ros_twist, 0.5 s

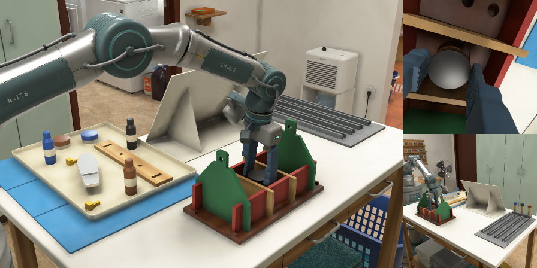R 760 -115 940, -1 11 -99, -1 99 11, 54. Base. Camera -49 -788 1513, 63 66 -41, 72 -69 -1

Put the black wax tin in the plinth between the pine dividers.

twist: {linear: {x: -0.001, y: 0.004, z: -0.015}, angular: {x: 0.00, y: 0.00, z: 0.00}}
gripper: {position: 0.044}
cmd_vel: {linear: {x: 0.000, y: 0.000}, angular: {z: 0.000}}
